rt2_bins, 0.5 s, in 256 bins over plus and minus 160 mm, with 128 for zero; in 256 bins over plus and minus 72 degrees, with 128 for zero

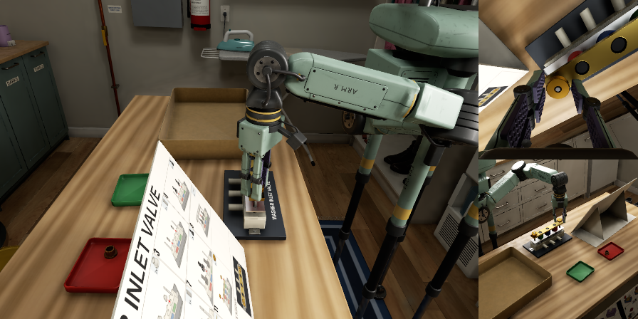R 573 323 1007, 0 0 -100, -57 -82 0, 36. Base. Camera 638 844 1383, -4 -85 -52, -100 2 4

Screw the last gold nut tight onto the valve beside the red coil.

0 128 128 128 128 128 133 208 128 128 128
